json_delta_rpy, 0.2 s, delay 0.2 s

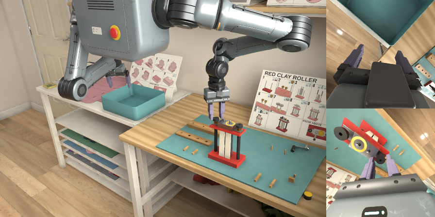R 251 -222 206, -1 1 -100, -75 66 1, 34. L 255 382 226, 23 12 -97, 49 -87 1, 94. Base. Camera -712 -811 783, 66 61 -43, 65 -76 -7

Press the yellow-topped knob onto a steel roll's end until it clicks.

{"right": {"position": {"x": -2.8, "y": -37.5, "z": 10.8}, "rotation": {"roll": 0.0, "pitch": -0.1, "yaw": 4.5}, "grip": 0.45}}
